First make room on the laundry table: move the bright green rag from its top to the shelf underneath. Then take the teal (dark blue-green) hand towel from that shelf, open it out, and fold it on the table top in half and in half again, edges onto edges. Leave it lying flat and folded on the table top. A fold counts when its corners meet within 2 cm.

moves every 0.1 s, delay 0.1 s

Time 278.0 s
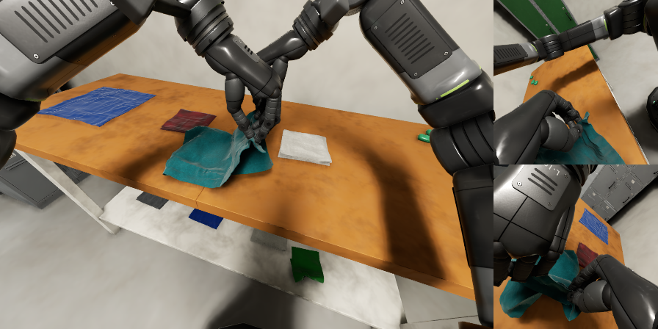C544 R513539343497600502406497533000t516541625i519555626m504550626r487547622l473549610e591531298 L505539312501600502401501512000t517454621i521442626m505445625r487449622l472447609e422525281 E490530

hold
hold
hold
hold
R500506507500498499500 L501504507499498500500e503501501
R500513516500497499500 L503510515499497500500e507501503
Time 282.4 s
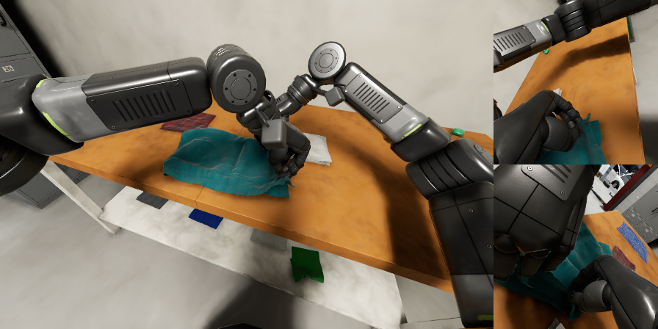C544 R519569344501600500400501492000t516541625i519555626m504550626r487547622l473549610e595548299 L524565313500600500404500471000t516454621i521442626m505445625r487449622l473448609e428528283 E490530

R499501499500505500500 L498507499500507499500
R499504499500510500500 L498515500500515499500
R499506500500511500500 L497519502500518500500
R499506500500510501500 L497518502500516500500
R500506500500508501500 L497517501500512500500m500507497e502516503
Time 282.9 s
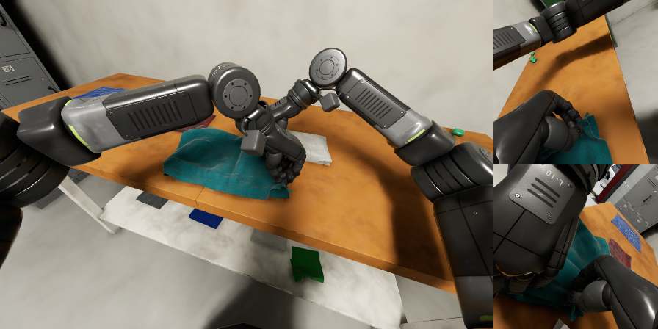C544 R519571344500600500400500505000t516541625i519555626m504550626r487547622l473549610e597549298 L524572314500600500400500491000t517454621i521442626m505446624r487449622l473448609e428535285 E490530

R500505500500506500500 L497514500500508500500
R500502499 L498508499
L498503499i499520492
R499499499 Lt502478489
hold
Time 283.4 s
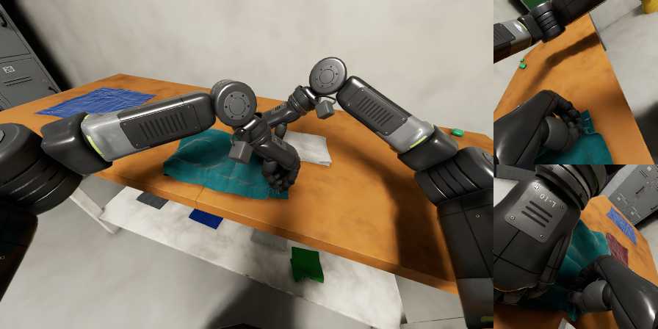C544 R520574345500600500401500512000t516541625i519555626m504550626r487547622l473549610e599551297 L523577315500600500400500500000t518454621i524443626m504447624r487449622l473448609e428541287 E490530

Lm500506497r500501500
Ll500501500
hold
Lt502479489
Lt501484492i493514494m501503498r500497501l499497501
L497500499t499506501i495499499m500488502r499484502l497485503
L495500499t499533504i496478500m500471502r500467501l498469502
L493500499t500539505i498475500m500468501r499466499l500470499
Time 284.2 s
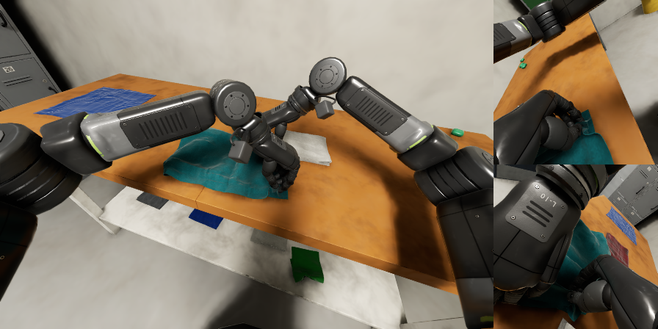C544 R519574345500600500401500512000t516541625i519555626m504550626r487547622l473549610e599551297 L522577315500600500400500500000t515452620i523442626m504444624r487446623l471444611e428541287 E490530

L493499499t500542501i498477500m500476499r501478498
L492500499t500532497i498480498m501484498r501490498l502489497
L493500499t501522496i500491499m500495499l502495499
L493499499m500500501
L493499498t501504499i501501501r500499500l501499500
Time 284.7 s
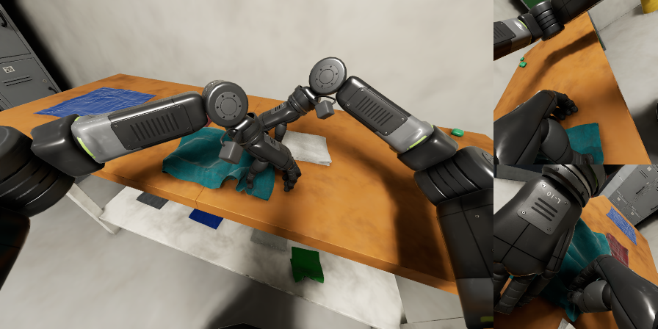C544 R519574345500600500401500512000t516541625i519555626m504550626r487547622l473549610e599551297 L519578315500600500400500500079t515504623i520411625m504409624r487412621l472411609e425541286 E490530

L492499498t501496501l500499500
L493500499t500489502
L493500499t499488503
L494500499
L495500499t499495501
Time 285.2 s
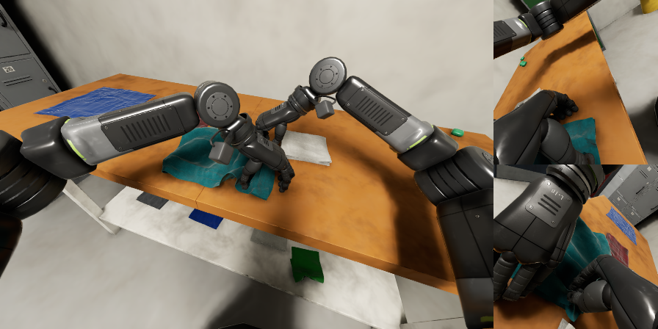C544 R519574345500600500401500512000t516541625i519555626m504550626r487547622l473549610e599551297 L516578315500600500400500500073t516499624i521411626m504411626r487411621l473411609e422542285 E490530

L497501499t499497500
Lt499498500
hold
hold
Lm500501499
hold
Lt499499499
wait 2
Lt499499500m500499500
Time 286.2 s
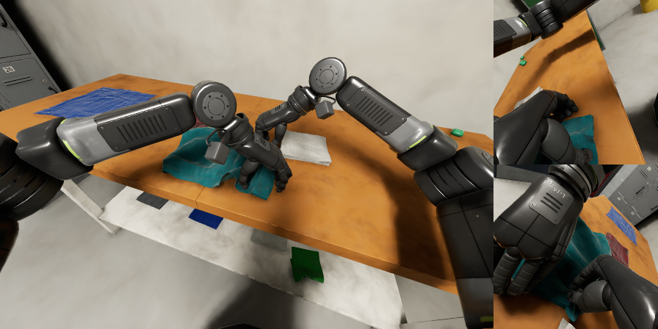C544 R519574345500600500401500512000t516541625i519555626m504550626r487547622l473549610e599551297 L514578315500600500400500500067t515494624i521411626m504412625r487411621l473411609e421542285 E490530

L499499499t499496501m500502501r500502500l499500500
L500496499t500496501i500504500m500503501r500504500l500502500
L502493499l500502500
L506492500m500502500
L510493502t500496500i500499500r500504500l499502499
L511497503t500501500i500500499r500501500l499498499
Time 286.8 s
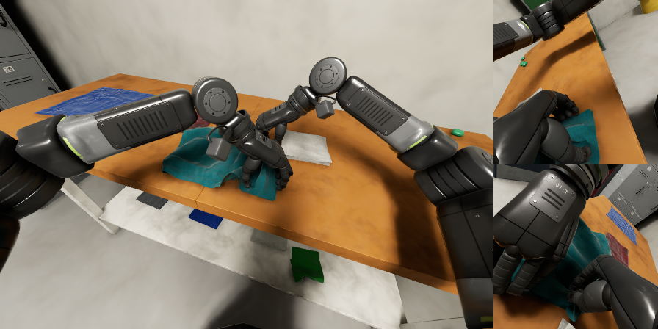C544 R520574345500600500401500512000t516541625i519555626m504550626r487547622l473549610e599551297 L516576315500600500400500500060t515490625i521415626m504415626r487415621l473416611e423541285 E490530

L511501502t500501500i500501500r500499500l499496499
L507505501r500498500l500496499
L503507500
L500505499
hold
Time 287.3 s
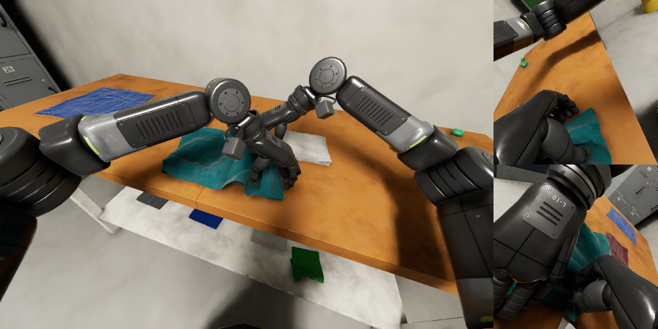C544 R519574345500600500401500512000t516541625i519555626m504550626r487547622l473549610e599551297 L520578316500600500400500500060t515491625i521416626m504415626r487415621l473413609e427542286 E490530

hold
hold
R499492499500501500500
R499484498501502500500
R499479496501503500500 Lt501499500
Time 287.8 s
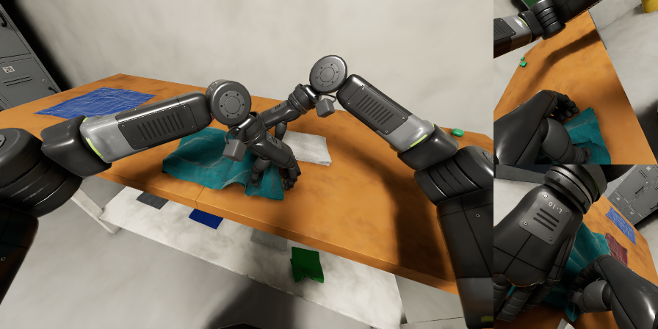C544 R519572345500600500401500513000t516541625i519555626m504550626r487547622l473549610e599550297 L520578316500600500400500500060t515491625i521416626m504415626r487415621l473413609e427542287 E490530

R499480495
R498482495500502499500
R498484496500502500500
R498490497500502500500
R499496498 L499500499
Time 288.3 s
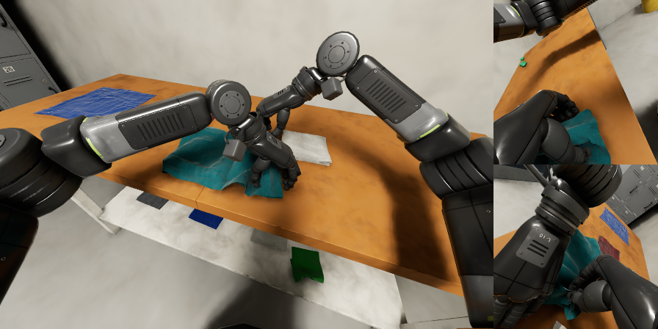C544 R519563343500600500402500517000t516541625i519555626m504550626r487547622l473549610e598546297 L520578316500600500400500500060t515491624i521416626m504415626r487415621l473413609e427542287 E490530

hold
Lt501500500
Lt501497500i500502500m500503500r500503500l500503500
R498497498 L497500499t500492500i500507500m500505500r500505500l500508500
R496494498 L495500499t500490500i500509500m500505500r500505500l500506500
R496494498 L494500499t500495500i500505500m500505500r500505500l500504500
R497496498 L494500498t500496500i500504500m500506500r500505500l500503500
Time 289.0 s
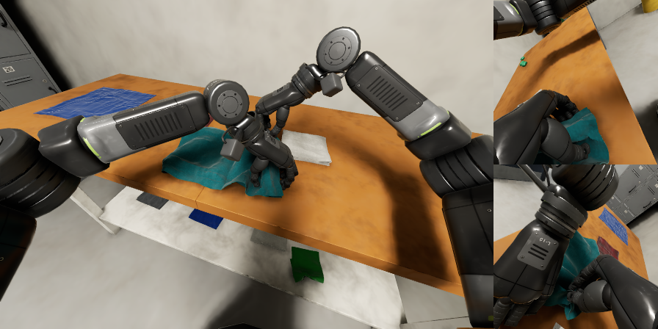C544 R518562343500600500402500518000t516541625i519555626m504550626r487547622l473549610e598545298 L519578317500600500400500500048t515484624i521423626m504420626r487420621l473420609e427542286 E490530

L496500498t501497499i500504499m500502499r500507500l500505500
L497500499t501484497i499511498m500504499r500508500l500507500
R499499499 Lt503474494i499516497m500507498l500506500
L498500499t502480496i500511498m500506499r500504500l500504500
Lt501493499m500505500r500505500l500505500
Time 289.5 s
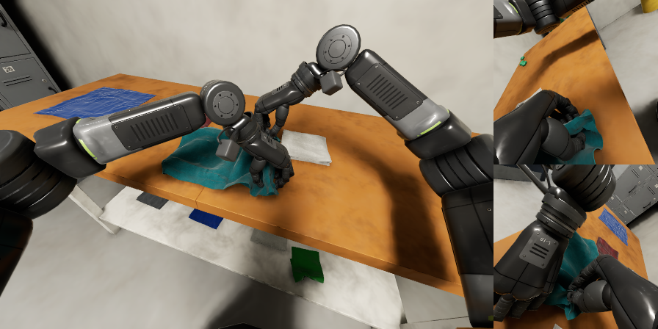C544 R518561342500600500402500518000t516541625i519555626m504550626r487547622l473549610e597545298 L518578316500600500400500500016t516464621i520437624m504428624r487430621l473428609e425543286 E490530

Lt499504502i500501501m500503501r500507500l500507500
Lt499508503i500499502
Lm500502500r500505500l500505500
Lt499505502m500502500r500504500l500504500
hold
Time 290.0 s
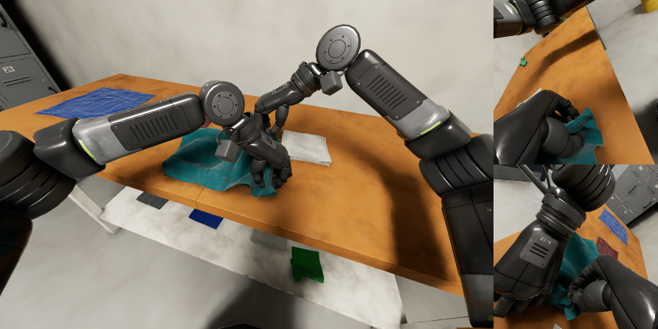C544 R518561342500600500402500518000t516541625i519555626m504550626r487547622l473549610e597545298 L518578316500600500400500500016t516467623i521439625m504433625r487438622l472436609e425543286 E490530

Lt499503501r500502500l500502500
Lr500502500l500502500
R499497498 Lt500503501
R500494497
R500491496 Lt500503501
R501491496
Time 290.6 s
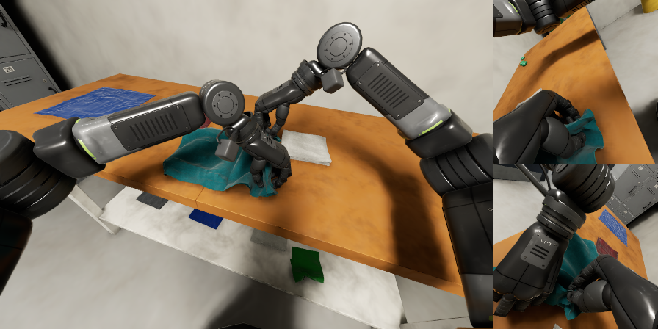C544 R518560342500600500402500518000t516541625i519555626m504550626r487547622l473549610e597545298 L518578317500600500400500500018t515469624i521438625m504434625r487441622l472439609e425543286 E490530

R501492496
hold
hold
hold
L498500499t500499500i500501500m500501500
L497500499t501490497i500506498m500504499
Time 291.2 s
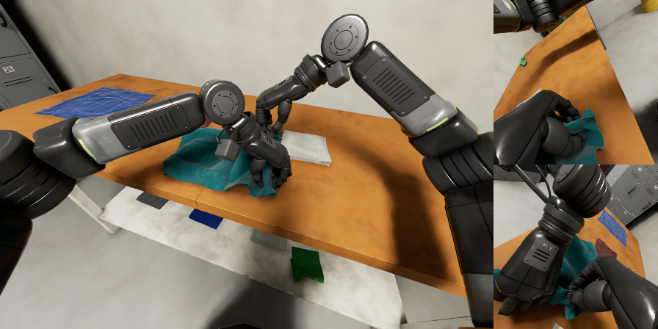C544 R518558341500600500402500518000t516541625i519555626m504550626r487547622l473549610e598544297 L518578317500600500400500500018t515469624i521438625m504434625r487441622l472439609e425543286 E490530

L496499499t502479492i500512496m500507498
L496499498t503473488i499515494m500509497r500501500l500501500
Lt502480491
Li499512496r500502500l500502500
Lt503482492i500513496m500503500r500502500
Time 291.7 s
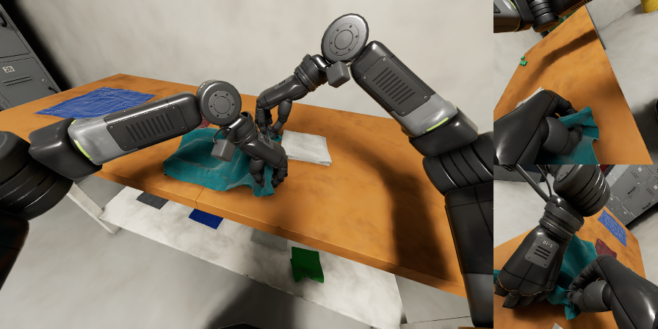C544 R519558341500600500402500518000t516541625i519555626m504550626r487547622l473549610e598543297 L516578316500600500400500500000t515457620i520443623m504442622r487442622l472440609e424543286 E490530

R499499499 Lt503481491i500515495m500504499r500503500l500503500
Lt503480491m500505499
Li499516494m501505499r500503500l500503500
Lt503479490i498517493
Lm501506498r500502500l500502500
Li498518493m500506498r500502500l501502500
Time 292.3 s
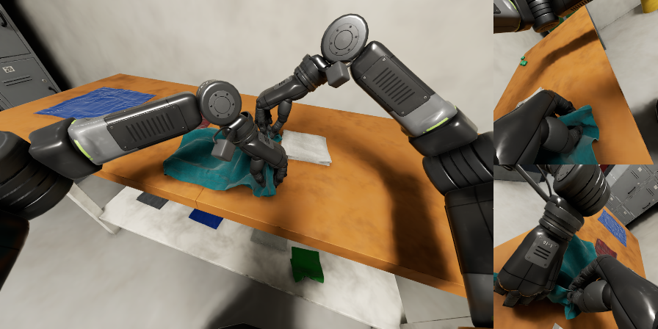C544 R518558341500600500402500518000t516541625i519555626m504550626r487547622l473549610e598544297 L517578316500600500400500500000t516456621i522444625m505443624r487446622l472444609e424543286 E490530

Lt504478490
hold
Lt503477489i497518493m500506498r500501500l500502500
Li496519492m500507497r500502500
R499497500 L499494499
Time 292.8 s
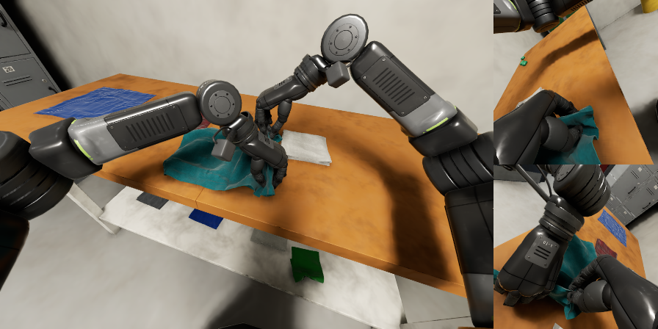C544 R518558341500600500402500518000t516541625i519555626m504550626r487547622l473549610e598544297 L517578316500600500400500500000t516455621i524444626m504445624r487448622l473446609e424543286 E490530

R500493502500501500500 L498482498500502500500t503478489i494519492l500501500e501490499
R501488503500502500500 L496470497i492517493m501507497r500501500l500501500e501485498
R501486504500503500500 L495462496501502500500t503479489e503482498
R500484504500503500500 L495459495501503499500t503478489r500501500l500501500e502482497
R500481504500503500500 L495458496500503499500r500501500e504482497
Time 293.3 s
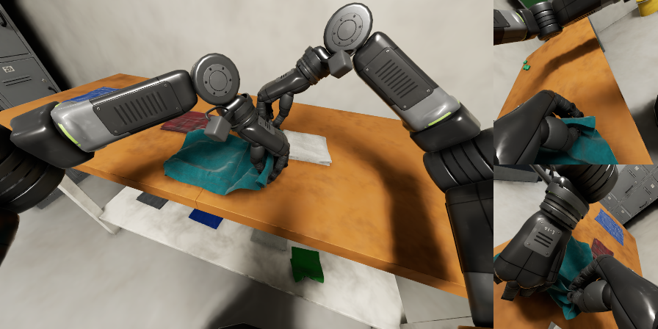C544 R519554343500600500402500520000t516541625i519555626m504550626r487547622l473549610e596541298 L515567316500600500400500503000t515453621i527447625m504445624r487450622l472448610e424537285 E490530

R499477502500503500500 L494459496499503498500e504483497
R498472501501503501500 L494457496500503497500i493517492m501509496r500501500l501502499
R497469500501503501500 L492457495500503497500
R497465499501503501500e491479499 L492458495500502496500i495519491
R496464498501503501500 L492458495500502496500i500521491
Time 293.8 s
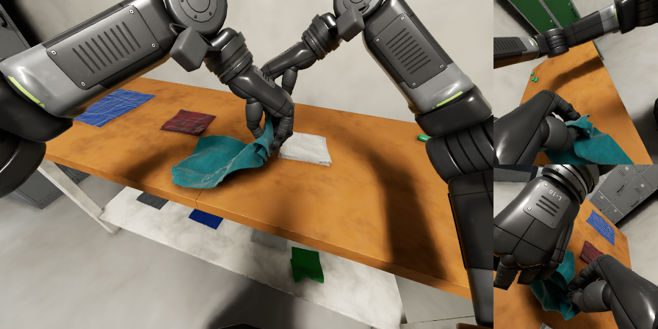C544 R518542344498600500403498526000t516541625i519555626m504550626r487547622l473549610e593535298 L513546315504600499400504508000t510452621i520445626m504442626r487451622l472448610e426528283 E490530

R496463497501503502500 L492458495500503496500
R497464497501503502500 L493457495501503495500e504484495
R499463498502503501500e493490500 L495457495501502494500m500513494e505482494
R500461498503502501500e487477496 L497456495502501494500
R502460498503501501500 L499457495503501494500t510478489r500501499
